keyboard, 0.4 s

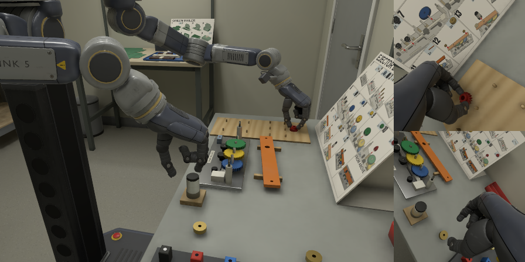R -28 289 466, 0 100 1, 96 0 29, 20, tips 15 22 124, 15 72 125, 6 43 74, -10 40 66, -21 39 59. L 320 400 905, 0 100 0, -83 0 56, 5, tips 15 -32 123, 16 -61 124, 6 -43 73, -10 -40 65, -21 -39 59. Base. Camera 426, -1 42 91, 100 2 0

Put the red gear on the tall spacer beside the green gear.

L> f1 x5 thumb 1 -10 -3 index 2 10 -2 middle 0 0 -4 ring 0 0 -3 little 0 0 -3
